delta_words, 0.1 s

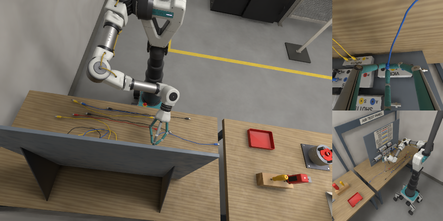R 70 1017 297, -22 68 -70, 74 -36 -58, 12, tips 0 -12 200, 7 7 197, -13 7 199. Base. Camera 1964, 12 89 44, 99 -13 0

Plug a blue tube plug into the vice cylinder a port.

R right 16 down 10 near 29 ccw 9 tipright 1 close 12t500508497i494489496m500500500
